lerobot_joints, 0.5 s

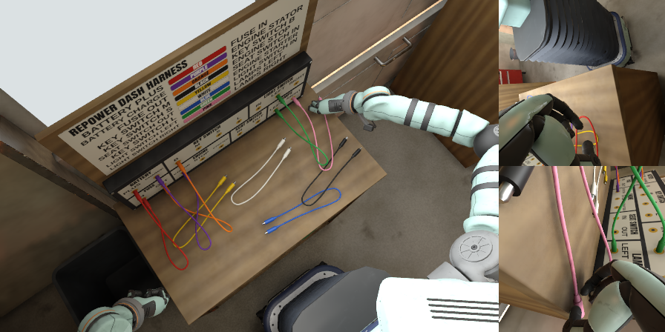R joints 49 71 -53 89 83 -27 -42, 615 -337 3, 56 -23 -80, 42 91 3, 10, tips 15 23 90, 14 56 92, 5 37 62. L joints 58 103 -51 117 139 -70 -96, 445 343 144, 60 3 -80, 52 74 42, 10, tips 14 -23 90, 14 -56 91, 5 -36 63. Torso joints 207. Base. Camera 302 155 1075, 25 -18 -95, -59 -81 0
{"right_j1.pos": 48.8, "right_j2.pos": 70.7, "right_j3.pos": -53.1, "right_j4.pos": 89.2, "right_j5.pos": 83.0, "right_j6.pos": -26.6, "right_j7.pos": -41.7, "right_grip.pos": 13, "right_thumb_x.pos": 14.9, "right_thumb_y.pos": 23.4, "right_thumb_z.pos": 90.3, "right_index_x.pos": 14.3, "right_index_y.pos": 56.0, "right_index_z.pos": 92.0, "right_middle_x.pos": 5.4, "right_middle_y.pos": 36.6, "right_middle_z.pos": 62.0, "left_j1.pos": 58.0, "left_j2.pos": 102.9, "left_j3.pos": -50.9, "left_j4.pos": 116.8, "left_j5.pos": 138.5, "left_j6.pos": -69.8, "left_j7.pos": -95.7, "left_grip.pos": 13, "left_thumb_x.pos": 14.3, "left_thumb_y.pos": -23.0, "left_thumb_z.pos": 90.3, "left_index_x.pos": 14.4, "left_index_y.pos": -55.6, "left_index_z.pos": 91.2, "left_middle_x.pos": 5.3, "left_middle_y.pos": -36.4, "left_middle_z.pos": 62.7, "t1.pos": 207.3, "forward.pos": 0.0, "left.pos": 0.0, "turn_left.pos": 0.0}

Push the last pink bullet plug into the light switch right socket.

{"right_j1.pos": 48.2, "right_j2.pos": 70.4, "right_j3.pos": -52.9, "right_j4.pos": 88.7, "right_j5.pos": 83.6, "right_j6.pos": -25.2, "right_j7.pos": -43.1, "right_grip.pos": 4, "right_thumb_x.pos": 15.3, "right_thumb_y.pos": 27.5, "right_thumb_z.pos": 91.1, "right_index_x.pos": 15.3, "right_index_y.pos": 50.0, "right_index_z.pos": 92.0, "right_middle_x.pos": 5.4, "right_middle_y.pos": 36.1, "right_middle_z.pos": 61.9, "left_j1.pos": 58.0, "left_j2.pos": 102.8, "left_j3.pos": -50.9, "left_j4.pos": 116.8, "left_j5.pos": 138.5, "left_j6.pos": -69.8, "left_j7.pos": -95.7, "left_grip.pos": 13, "left_thumb_x.pos": 14.1, "left_thumb_y.pos": -23.3, "left_thumb_z.pos": 90.1, "left_index_x.pos": 13.9, "left_index_y.pos": -55.6, "left_index_z.pos": 91.2, "left_middle_x.pos": 5.0, "left_middle_y.pos": -36.6, "left_middle_z.pos": 62.6, "t1.pos": 207.3, "forward.pos": 0.1, "left.pos": 0.0, "turn_left.pos": 0.0}
